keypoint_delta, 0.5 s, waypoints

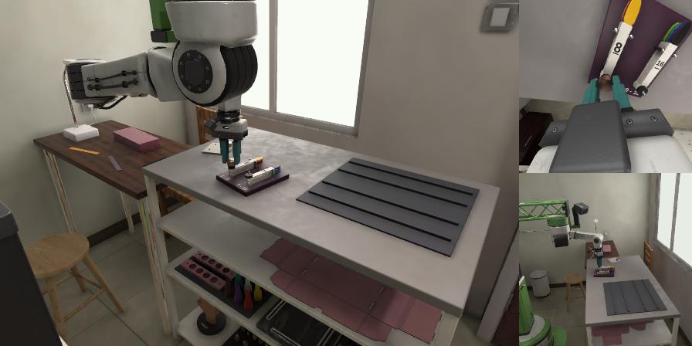R -91 401 926, 0 100 0, 94 0 -33, 27. Base. Camera 1321, -1 44 90, 100 1 0

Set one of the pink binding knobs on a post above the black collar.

R500500500542501526457501476 B500500500
